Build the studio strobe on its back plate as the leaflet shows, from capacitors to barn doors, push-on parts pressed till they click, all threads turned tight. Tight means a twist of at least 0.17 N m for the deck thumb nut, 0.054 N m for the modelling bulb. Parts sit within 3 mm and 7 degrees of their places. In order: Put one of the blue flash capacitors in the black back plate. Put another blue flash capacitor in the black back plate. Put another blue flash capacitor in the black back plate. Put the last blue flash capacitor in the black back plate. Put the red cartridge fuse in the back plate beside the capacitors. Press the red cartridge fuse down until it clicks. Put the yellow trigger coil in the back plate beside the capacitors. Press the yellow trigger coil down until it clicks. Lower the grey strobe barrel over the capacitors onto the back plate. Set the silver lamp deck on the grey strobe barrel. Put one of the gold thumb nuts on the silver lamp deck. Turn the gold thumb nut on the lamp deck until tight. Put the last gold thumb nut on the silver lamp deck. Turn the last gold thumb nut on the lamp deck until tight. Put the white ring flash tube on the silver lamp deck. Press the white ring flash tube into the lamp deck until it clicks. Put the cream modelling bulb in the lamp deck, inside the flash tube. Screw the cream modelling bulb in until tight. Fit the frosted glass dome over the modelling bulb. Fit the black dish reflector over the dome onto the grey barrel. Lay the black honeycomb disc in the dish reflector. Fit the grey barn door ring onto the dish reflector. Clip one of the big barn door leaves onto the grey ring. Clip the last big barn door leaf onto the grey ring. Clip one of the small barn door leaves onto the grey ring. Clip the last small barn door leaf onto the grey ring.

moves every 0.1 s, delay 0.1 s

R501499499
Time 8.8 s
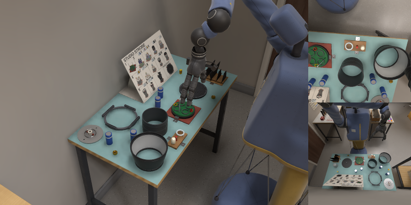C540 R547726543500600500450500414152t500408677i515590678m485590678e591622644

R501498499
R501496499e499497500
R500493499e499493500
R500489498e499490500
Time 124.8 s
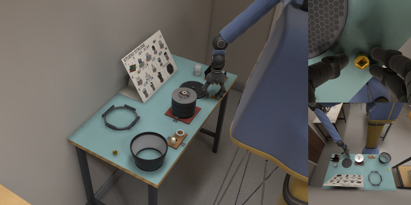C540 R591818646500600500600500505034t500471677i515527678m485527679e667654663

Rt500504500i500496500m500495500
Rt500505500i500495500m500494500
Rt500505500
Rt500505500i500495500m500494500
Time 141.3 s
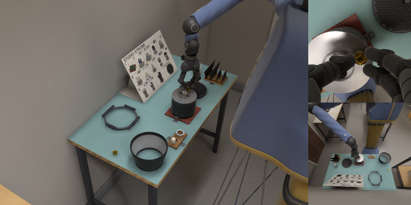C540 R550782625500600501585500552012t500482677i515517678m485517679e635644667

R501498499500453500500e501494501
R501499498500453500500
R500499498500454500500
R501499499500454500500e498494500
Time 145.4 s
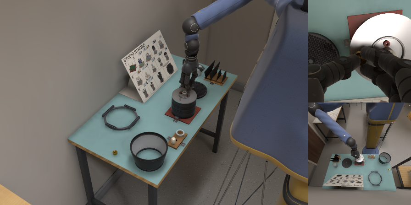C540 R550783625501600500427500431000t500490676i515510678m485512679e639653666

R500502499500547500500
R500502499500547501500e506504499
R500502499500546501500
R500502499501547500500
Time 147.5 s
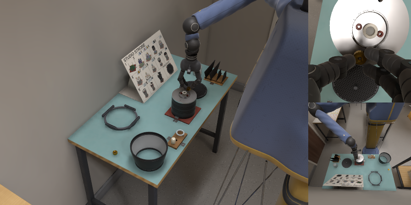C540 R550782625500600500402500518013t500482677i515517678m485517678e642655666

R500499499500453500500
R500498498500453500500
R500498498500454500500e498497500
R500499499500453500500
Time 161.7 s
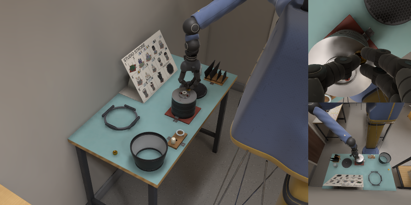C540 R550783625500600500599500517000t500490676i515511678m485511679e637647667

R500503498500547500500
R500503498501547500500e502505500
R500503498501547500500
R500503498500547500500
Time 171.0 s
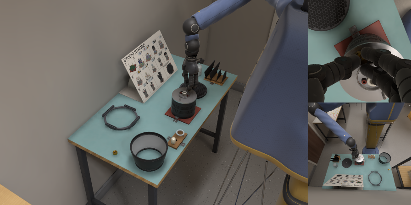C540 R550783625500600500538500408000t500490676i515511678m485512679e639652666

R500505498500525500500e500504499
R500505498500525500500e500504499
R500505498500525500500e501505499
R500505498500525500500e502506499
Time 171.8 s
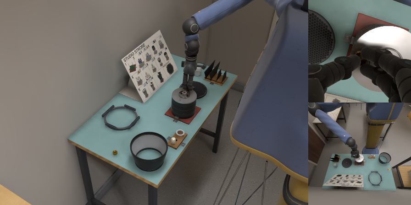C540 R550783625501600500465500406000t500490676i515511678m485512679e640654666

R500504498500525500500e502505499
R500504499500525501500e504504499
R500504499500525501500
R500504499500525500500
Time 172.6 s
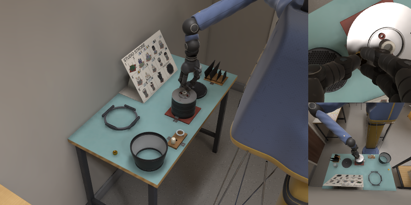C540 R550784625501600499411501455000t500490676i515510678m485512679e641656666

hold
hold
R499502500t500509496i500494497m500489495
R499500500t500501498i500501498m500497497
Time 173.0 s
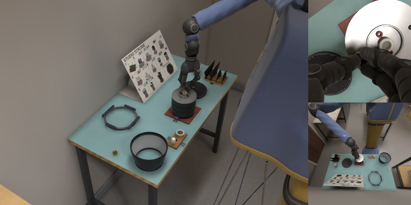C540 R550784625501600499408500460000t500490675i515509678m485512679e641656666

R499498500t500488501i500512500m500508499
R499495499t500481501i500518500m500515499
R497484496501499501500t500481502i500518502m500516501e500491501
R493476490501495500500t500489501i500511501
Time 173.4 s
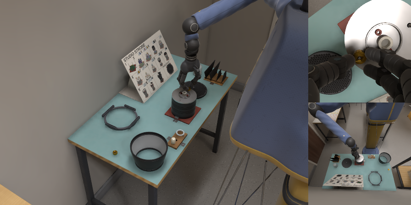C540 R550783625500600499408500461014t500481676i515518677m485517678e641656666

R479481478500487500500i500504500m500504500
R466493466500479500500
R458501461500475499500
R456506459500474499500e439510492
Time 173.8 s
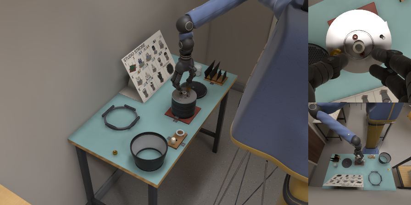C540 R541776617500600500417499444035t500471677i515528678m485527678e630655666

R456507459500474500500e440508489
R457506459500473501500e442508486
R458506458500474501500e437497483
R458507458500474500500e436491481
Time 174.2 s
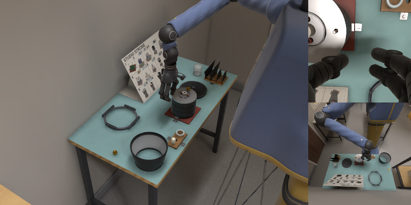C540 R519780597501600500451500413035t500471677i515528678m485527678e603658661

R456506459500473501500e441498477
R457507460500474501500e448507475
R458506460500474501500e450507473
R457506459500474501500e450506470
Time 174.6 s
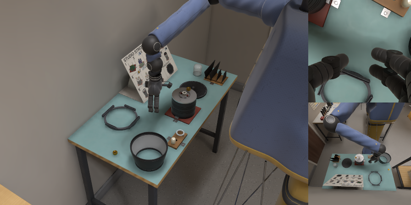C540 R502783581501600500484500401035t500471677i515528678m485527678e575657650

R457506460500474501500e451505467
R457507459500474500500e451503464
R458507459500474501500e454501463
R457507459500474501500
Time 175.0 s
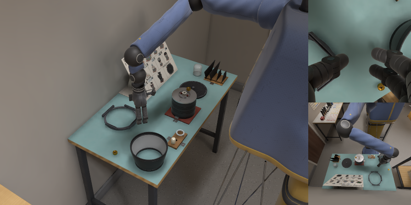C540 R481787561501600500530499405035t500471677i515528678m485527678e551658635

R457506460500474501500
R458507460500474501500
R459510460500474501500
R461515463500476501500e468513454
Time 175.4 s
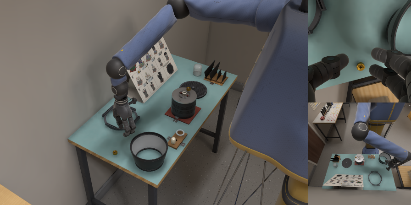C540 R462791543501600500566499425035t500471677i515528678m485527678e532659616

R473526474500484501500
R486534485501491502500
R496530494
R500520500500499501500
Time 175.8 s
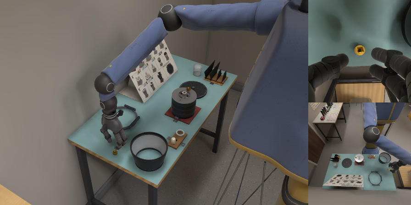C540 R451803533501600500581499441035t500471677i515528678m485527678e522666599

R501511500
hold
hold
hold
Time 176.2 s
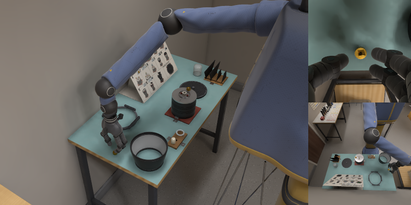C540 R451808533501600500581499441035t500471677i515528678m485527678e522670597

hold
hold
R502499500
hold
hold
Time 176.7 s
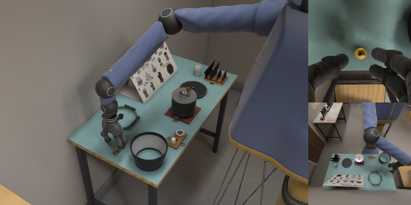C540 R451808533500600500581500441035t500471677i515528678m485527678e522670598

hold
R499510498
R499521498
R500523498
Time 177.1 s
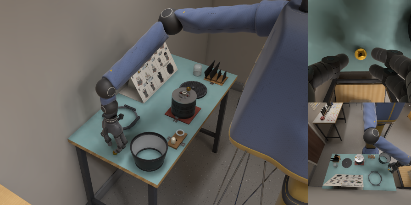C540 R451810533500600500581500441035t500471677i515528678m485527678e522671597

R500518499
R501509500
hold
hold
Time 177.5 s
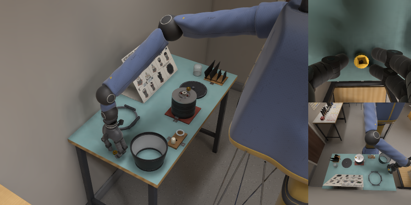C540 R451818533501600500581499441035t500471677i515528678m485527678e522677594

hold
Rt500505499i500497500m500496500
Ri500496500
Rt500505500m500496500
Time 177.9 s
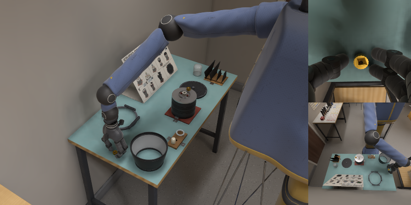C540 R451818533500600500581500441032t500472677i515527678m485526678e522677594

Rt500504500i500496500m500496500
Rt500504500i500496500m500496500
Rt500505500i500496500m500496500
Rt500504500i500496500m500496500
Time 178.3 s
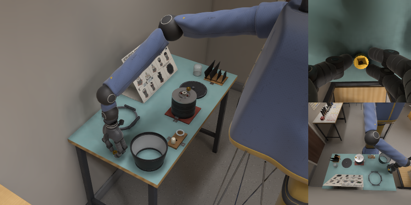C540 R451818533500600500581500441022t500478676i515522678m485521678e522677594

Rt500504500i500496500m500496500
Rt500499500i500496500m500501500
Ri500496500m500501500
Ri500496500
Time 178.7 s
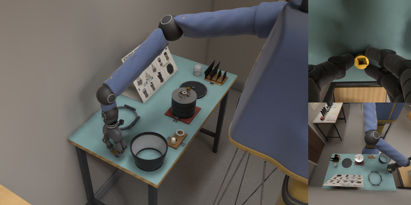C540 R451818533500600500581500441016t500480677i515518678m485520678e522676595

Ri500496500
Rt500501500i500499500m500499500
Rt500505499i500499499m500496499
Ri500499499
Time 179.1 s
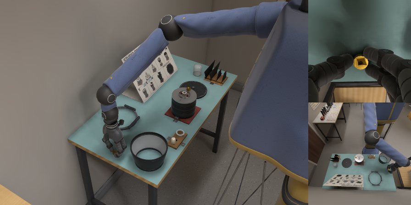C540 R451818533500600500581500441017t500479677i515515678m485520678e522677595

Ri500497499m500496499
Rt500505499i500496499m500495499
Rt500505498m500495498
Rt500506497m500494498
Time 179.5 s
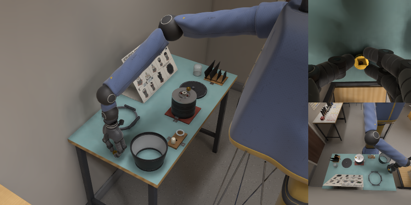C540 R451818533500600500581500441014t500481677i515515678m485519678e522677594

R500497499t500507497i500495498m500493498
R500484499
R501469499
R503453501t500507498e500471515
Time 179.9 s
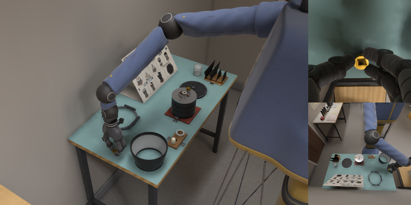C540 R451815533500600500581500441013t500481676i515514677m485519678e522675595

R508445505t500508497i500495498m500492497e503465521
R523454517t500509497i500494498m500491497e514472532
R538470530e526479543
R547482537
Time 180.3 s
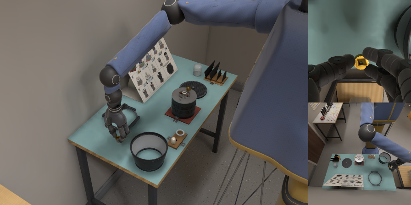C540 R458794539500600500581501441013t500481676i515514677m485519678e526662607

R549487539
R549489539
R548489538e542490541
R549489537e544489539
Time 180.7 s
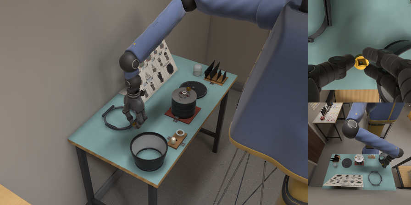C540 R479788557499600500581501441012t500481676i515514677m485519678e542656628

R549489538e547489538
R549490538e549489536
R549489538e552489534
R549488538500501499500e555488532
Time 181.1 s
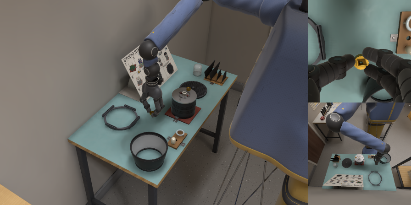C540 R501784574499600500581501441012t500481676i515514677m485519678e563650645

R549489538e557489529
R548489537e557489525
R547489537e559490522
R543492534e557493518
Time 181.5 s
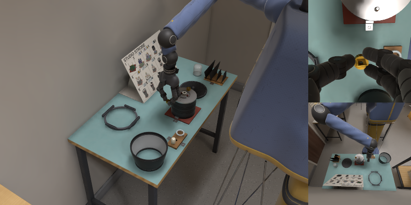C540 R522779592499600500581501441012t500481676i515514677m485519678e589645658

R538496529e551494514
R525504519500500499500
R512510508
R504508502
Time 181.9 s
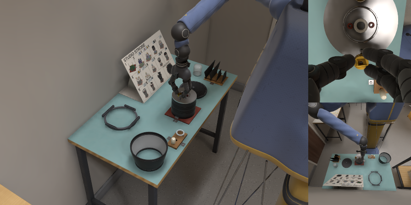C540 R536779604500600500581500441012t500481676i515514677m485519678e610642664

hold
hold
hold
hold
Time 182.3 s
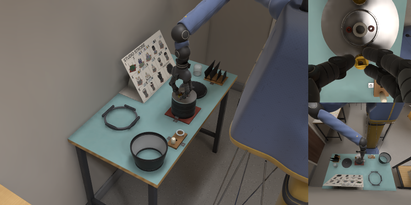C540 R537781604501600500581499441012t500481676i515514677m485519678e610644664

hold
hold
R499498498
hold
hold
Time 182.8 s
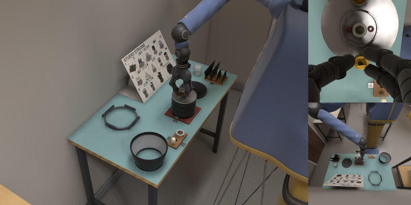C540 R537781604501600500581499441012t500481676i515514677m485519678e610644664

hold
R501500499
R500501499499500499500
R500502499498500498500
R500503499
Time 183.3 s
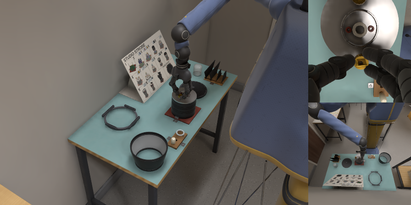C540 R537781604501600499581499441012t500481676i515514677m485519678e610644664

R500504499
R500504498i500495499m500491497
R501504498
R501504499
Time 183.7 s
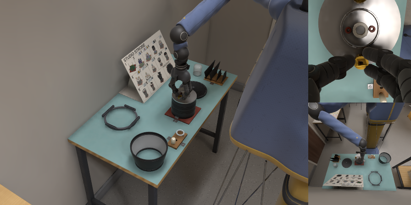C540 R536784604502600498581497441012t500481676i515514677m485519678e609645664

R500502499
R500498499
hold
hold
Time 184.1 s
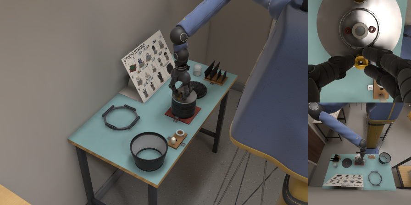C540 R536785604503600498581497441013t500481676i515514678m485519678e609646664

hold
hold
hold
R500499498t500508497i500496498m500492497
Rt500503499i500498499m500497499
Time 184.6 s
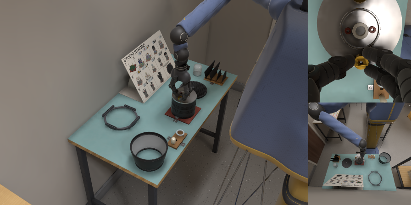C540 R536785604502600498581497441012t500481676i515514678m485519678e609646664

Rt500499500i500501500m500501500
Rt500498500i500502500m500502500
Rt500497500i500504500m500503500
Rt500496500i500505500m500504500
